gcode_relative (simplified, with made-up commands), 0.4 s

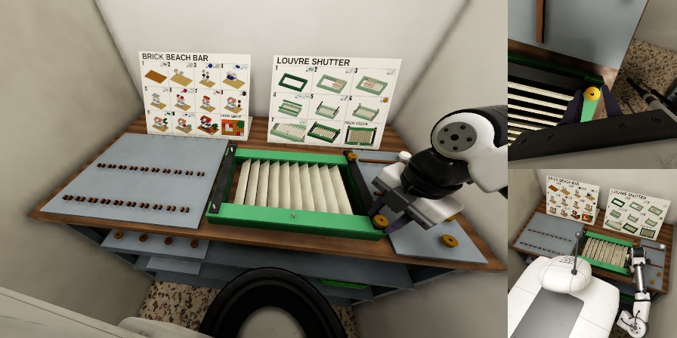R 493 -218 890, 0 0 -100, -81 -58 0, 34. Base. Camera 249 18 1240, 68 16 -72, 22 -97 0

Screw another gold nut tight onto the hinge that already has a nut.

G91 G1 X0.0 Y0.0 Z0.0 A-0.1 B0.0 C23.4 S15.3
